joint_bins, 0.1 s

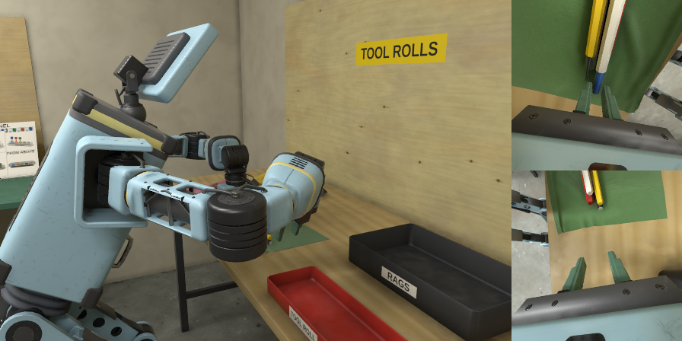R joints 113 69 -79 115 108 -75 -56, 459 -261 95, 0 45 -89, 99 14 8, 41. L joints 112 21 -86 110 82 -93 5, 431 37 35, -1 0 -100, -99 -13 1, 19. Torso joints 346. Base. Camera 11 -1136 501, 37 90 -24, 92 -39 -2

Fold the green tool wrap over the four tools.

129 125 127 133 123 126 136 92 130 128 130 128 130 126 128 44 128 128 128 128
